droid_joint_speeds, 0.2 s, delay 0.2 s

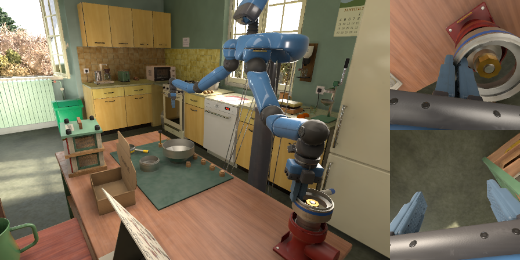R joints 51 50 50 0 -100 -51, 469 -698 954, 0 0 -100, 0 100 0, 94. L joints 83 55 50 3 -105 -8, 165 844 1013, 5 -1 -100, -96 26 -5, 9. Torso joints 702. Base. Camera 586 1398 1453, -15 -93 -34, -99 15 2

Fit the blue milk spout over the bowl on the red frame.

[0.00, 0.00, -0.01, 0.00, 0.01, 0.00, 0.00, 0.00, -0.02, -0.15, 0.00, 0.17, -0.01, 0.99, 0.000, 0.000, 0.000, 0.00]
